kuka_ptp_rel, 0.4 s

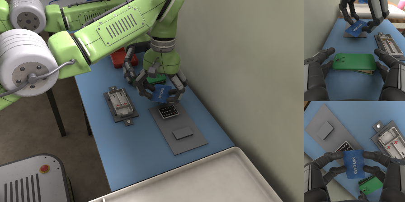R joints -8 11 86 10 47 -141 -79, 568 -160 48, -3 -14 -99, -76 64 -7, 39, tips 18 -30 131, 18 25 131, -18 27 130, -18 -27 131. L joints -1 9 63 21 97 -110 39, 588 -32 30, 0 -87 -49, -100 0 -1, 92, tips 18 54 146, 18 -54 146, -18 -61 146, -18 61 145. Torso joints 566. Base. Camera 332 -585 513, 32 63 -71, 92 -40 5

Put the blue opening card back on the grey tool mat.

R: PTP_REL {A1 4.89, A2 0.08, A3 2.14, A4 -2.79, A5 0.91, A6 2.21, A7 9.59}
R: GRIP(24.3)
